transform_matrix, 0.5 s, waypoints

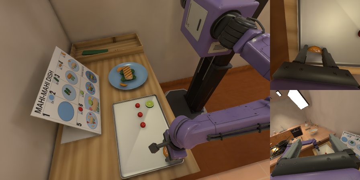R 371 78 554, 22 97 -7, 97 -23 -10, 94. L 398 572 18, 13 0 -99, 1 -100 0, 49. Camera 508 701 593, -1 -64 -77, -99 10 -7
right matrix: 0.115 0.969 0.220 0.371 0.045 -0.227 0.973 0.078 0.992 -0.102 -0.070 0.554; gripper: 0.094
left matrix: 0.991 0.014 0.133 0.398 0.014 -1.000 0.003 0.572 0.133 -0.001 -0.991 0.018; gripper: 0.049

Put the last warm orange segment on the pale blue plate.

right matrix: 0.115 0.969 0.221 0.371 0.045 -0.227 0.973 0.078 0.992 -0.102 -0.069 0.554
left matrix: 0.970 -0.206 0.131 0.402 -0.204 -0.979 -0.027 0.537 0.134 0.000 -0.991 0.072; gripper: 0.047
